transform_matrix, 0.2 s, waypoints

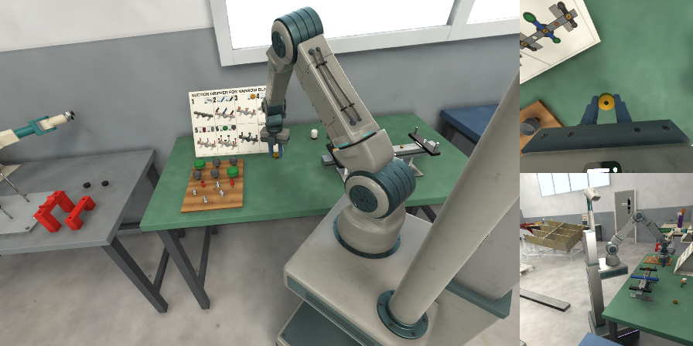R 520 -193 854, 1 -1 -100, -94 -35 0, 27. Base. Camera -33 451 1451, 56 -54 -63, -74 -66 -9
matrix: 0.346 -0.938 0.005 0.520 -0.938 -0.346 -0.007 -0.193 0.009 -0.003 -1.000 0.854; gripper: 0.027
base: 0.000 0.000 0.000

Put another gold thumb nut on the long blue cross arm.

matrix: 0.473 -0.881 0.002 0.480 -0.881 -0.473 -0.005 -0.202 0.005 0.001 -1.000 0.891; gripper: 0.001
